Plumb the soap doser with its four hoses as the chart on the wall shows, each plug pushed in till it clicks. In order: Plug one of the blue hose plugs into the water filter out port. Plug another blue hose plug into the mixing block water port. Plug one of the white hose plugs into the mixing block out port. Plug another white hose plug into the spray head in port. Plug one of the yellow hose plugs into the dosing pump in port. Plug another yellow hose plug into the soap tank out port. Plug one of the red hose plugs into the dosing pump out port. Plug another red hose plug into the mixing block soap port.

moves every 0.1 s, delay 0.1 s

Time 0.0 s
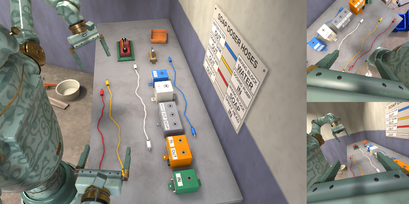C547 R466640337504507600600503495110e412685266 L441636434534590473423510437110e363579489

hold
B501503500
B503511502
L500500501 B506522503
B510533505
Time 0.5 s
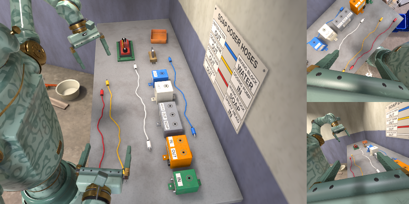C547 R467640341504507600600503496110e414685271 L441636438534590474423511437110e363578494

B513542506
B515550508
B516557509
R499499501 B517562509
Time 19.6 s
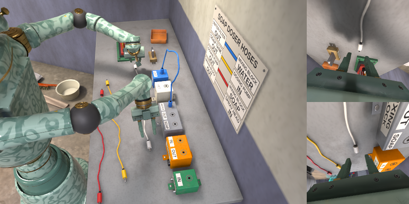C547 R494695384514585449597500526042e447627355 L472695515497585553400501493040e409625508

R499504499499500500500
L500500499500500500500
hold
L499500500
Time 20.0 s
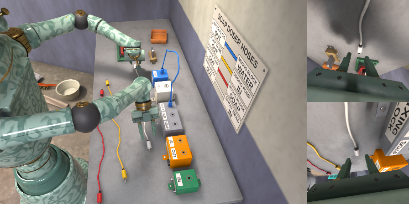C547 R494697383514584447597500526042e447628356 L472696515497584555400500494040e410626507

hold
R500501500500499500495 L499501500500500500497
R500506498 L499506501
R500513495499500499500 L499513503501500500500
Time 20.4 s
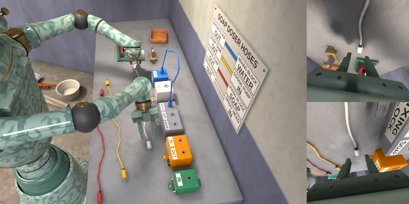C547 R494697384514584448596500527037e447628356 L472697515497584555400500494037e410626507

R501519492498500499500 L498520505
R501522491 L497523506501500500500
R501517493 L497517504
R500510496500500500497 L499509502501500500497
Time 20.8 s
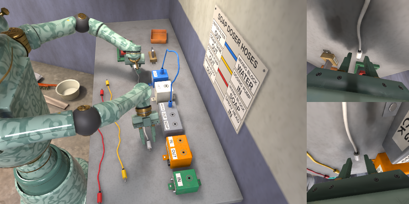C547 R495705380515583446596500527037e447634355 L471705518496583556400500494037e410631506

R500504498 L499504501500500500497
hold
hold
hold
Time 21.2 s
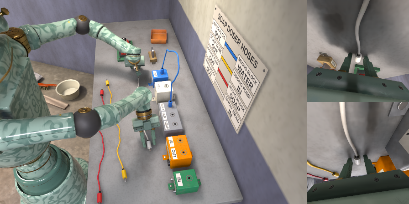C547 R495707380515583446596500527034e446635355 L471707518496583556400500493034e410632506

R500500500500500499466 L500499499500501500466
hold
hold
R499500499
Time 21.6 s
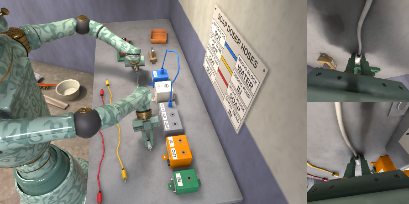C547 R495707380516583446596499527016e446635355 L471707518497583556400500494016e410632506

hold
hold
hold
R499495500501500500500 L499490500500500499500
R500489500503500499500 L500479500498500498500
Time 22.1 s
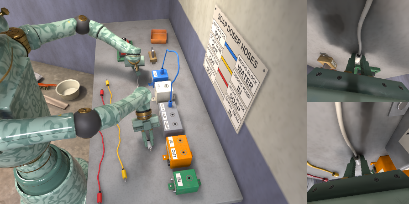C547 R495707380516583446596499527016e447635355 L471707518497583556400500494016e410632506

R500479499509500497500e509486472 L500463498492499494500
R500472499515500495500 L501452494487499490500
R501466498520501493500 L504447484484498487500
R501464496521503493500 L507452471483498487500
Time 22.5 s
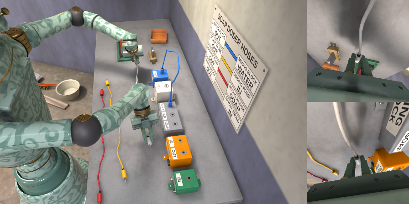C547 R495698380521589460596490526016e450629344 L472690516506589544401510493016e404624513

R504464491522504493500 L513466456482497487500
R507465485523505493500 L517480445481496486500
R510469477524506493500 L518490439480495486500
R512474472524507493500 L518493438479494485500
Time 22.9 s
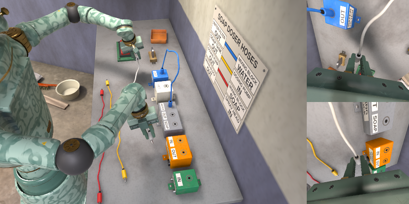C547 R498681374530595493595471512016e448624313 L479678494525595518406528481016e400622515

R513482468524508494500 L518494438479493486500
R515488465524508494500 L518495438479492486500
R516493464524509494500 L518496438479491487500
R516495463524511495500 L519496438478490488500
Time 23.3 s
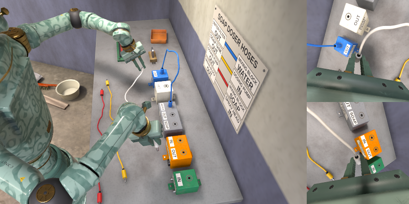C547 R504676360539589521592462489016e438631291 L487675468543590494416538461016e403629513

R516496463523512496500 L519496438478489488500
R517497463523512497500 L519497439479488489500
R520498466523513498500 L518497440479488490500
R524500469522514499500 L519498441479488491500
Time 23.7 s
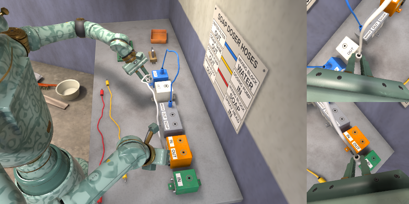C547 R512674344548577542586468460016e427637278 L495674443559578477430534436016e410639505

R528503475521514499500 L521499442478487492500
R531506482521514500500 L524501445479486494500
R533509489521515502500 L534506453479486495500
R532510496520514503500 L543510464480486495500
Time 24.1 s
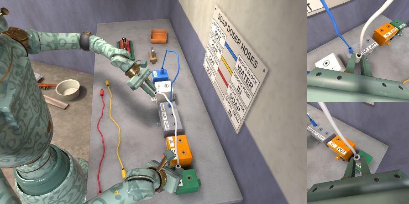C547 R525677336558562553575486436016e426644279 L506674420570563468447516417016e417650489

R528510502516512502500 L545514479483488496500
R522508505511509502500 L540514490488492498500
R513505505506504501500 L526510497494496499500
R506501504 L513506499498498499500
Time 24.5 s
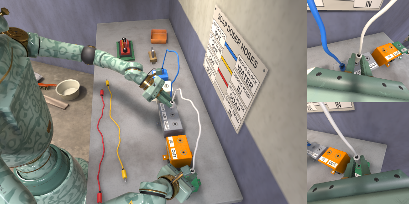C547 R534680337563554556566500425016e430649286 L522679414576555466458501409016e421656474

R501500502500500500500 L505503500
R500499501
hold
hold
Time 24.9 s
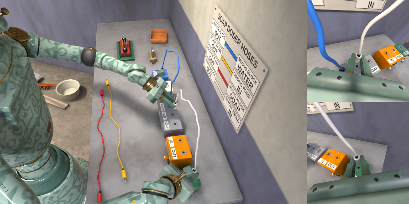C547 R535681337563554556566500425016e430649287 L524680414577554466459502409016e422656473

hold
hold
hold
hold
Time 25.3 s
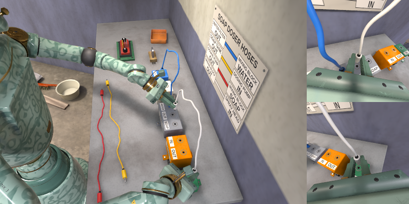C547 R535681337563554556566500425016e430649287 L524680414577554466459502409016e422656473

R496504502 L497503499499500500500
R493508503501500499500 L494507498498500500500
R493511502 L493509497
R495511502 L494509497
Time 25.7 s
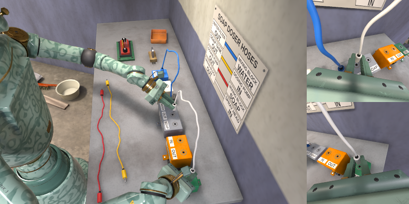C547 R533683338563554556566500425016e429651287 L522682413577554465459500409016e421658473

R498510502 L497508498
R499509501 L499508500
R499508500 L499509500
R499509500 L499510500
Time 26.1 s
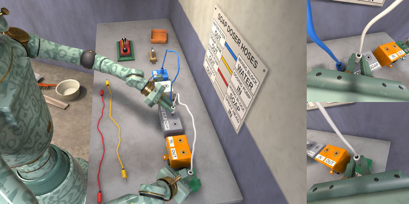C547 R533687339563553556566501425016e428653287 L521686413577554465459500409016e420660473

R499511500499500501500 L500511500
R499514500 L500514501501500502500
R499518501498500503500 L500518501
R499519501498500504500 L500518500502500504500
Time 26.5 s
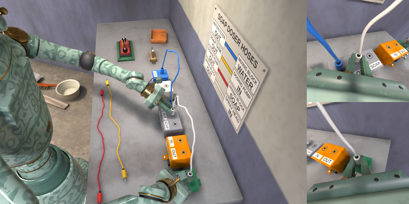C547 R533690338564553556566499425016e428655288 L521688413577553465458501409016e419662472

R499524501497499505500 L500523500502499506500
R499527501497499506500 L501528500502499507500
R499525501 L501528501502500507500
R499524500 L500523501
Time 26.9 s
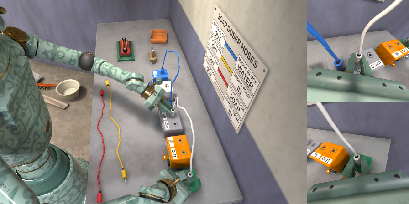C547 R533691339564553555566499425016e429655289 L521690413578553465459501409016e419662471

R499516500498499504500 L500515501501500505500
R499508500500499502500 L499508501500500502500
R499506500 L499506501
hold
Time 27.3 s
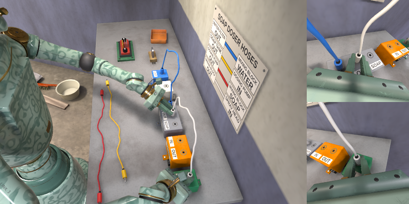C547 R533691338564552556566500425016e428656288 L521690413578552465458501409016e419663472

hold
R499503500499500501500 L500502501501500502500
R499500500500500501516 L500500500500500501516
R499499500
R500497501500500500500 L500498500
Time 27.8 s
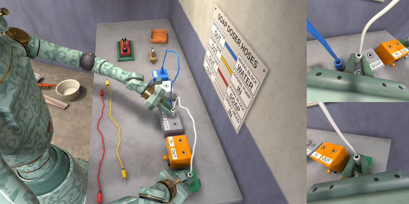C547 R533692338563553557566501425032e428655288 L522690413577553465458500409032e419663472

hold
R498500500 L498499501
R495500496 L491499504
R490498492499499500500 L482498509501500500500
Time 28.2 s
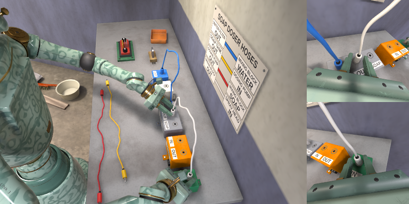C547 R532691338564553556566500425032e427655287 L521689413577553465458500409032e418663473

R481496489494496501500 L470496516505502503500
R473495489488493503500 L461495522510506507500
R469495493483490505500 L458496527514509511500
R468496498479488506500 L458497529517510514500
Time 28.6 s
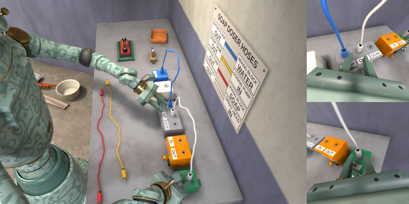C547 R524690334558561554571493430032e423649279 L508688420572561467454506412032e414659488

R468497502477487506500 L459498530518511515500
R468497505477486506503 L460499530519511515503
R468497508477486507500 L460499531519511516500
R468498509476486507503 L460499532519511516500
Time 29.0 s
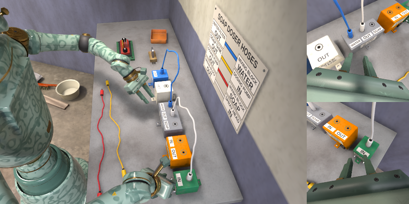C547 R512688335546578543582481446033e423642276 L493687431556579474441516421035e412650497

R469498511476486506500 L460499532519511516500
R470498511477486506500 L460499531519511515503
R469497511477486507500 L460498531519511515500
R469497512476486507503 L460498531519511515500
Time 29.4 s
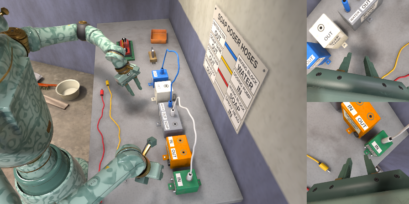C547 R498688339531593518593474475036e429634280 L474687446532594493424522439038e410634506

R470497511476487506500 L461498531519510516500
R469498511476487506500 L461498532519510516503
R469499511477486506500 L461498531519511515500
R469499512477486506500 L460499532519511515500
